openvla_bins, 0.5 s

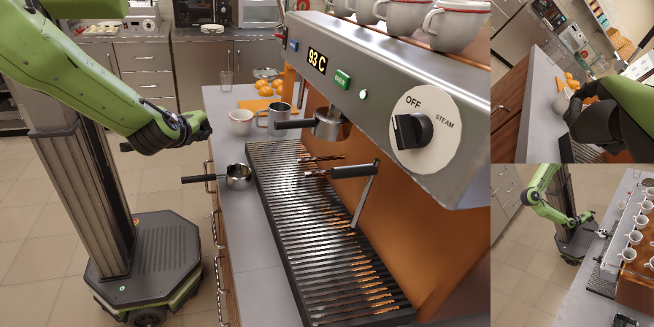R -107 -44 681, 28 51 81, 8 -86 51, 0, tips 33 78 94, 29 110 122, 6 40 64, -10 37 58. Camera 488, 2 -81 -59

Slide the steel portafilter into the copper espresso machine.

123 146 142 94 169 181 0 128 128 128 128 128 128 128 128 128 128 128 128
